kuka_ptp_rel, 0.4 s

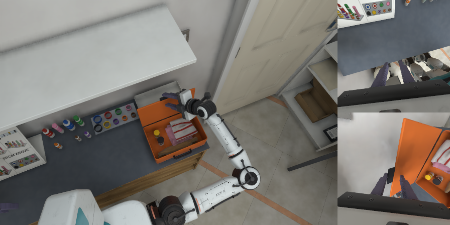R joints 117 94 -101 105 109 -57 89, 514 -418 322, 69 38 -61, -67 1 -75, 45. L joints 112 89 -100 111 104 -98 18, 351 411 212, -2 -17 -98, -10 -98 17, 39. Torso joints 356. Base. Camera 57 -235 1281, 37 -16 -91, -40 -92 -1

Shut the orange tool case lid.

R: PTP_REL {A1 6.21, A2 5.00, A3 -2.85, A4 3.74, A5 0.06, A6 -3.93, A7 -0.42}
R: GRIP(32.7)
